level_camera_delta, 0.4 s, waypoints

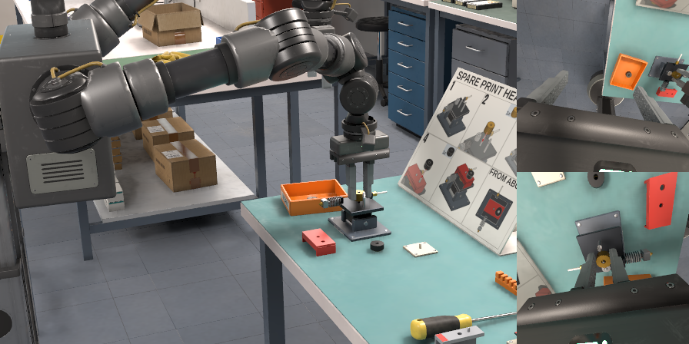R 177 632 1638, 0 100 0, -95 0 -32, 23. L 117 452 1907, 0 100 0, 21 0 -98, 110. Camera 712, -2 33 94, 100 5 0

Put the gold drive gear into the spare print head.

R501509500500500500478 L500500500
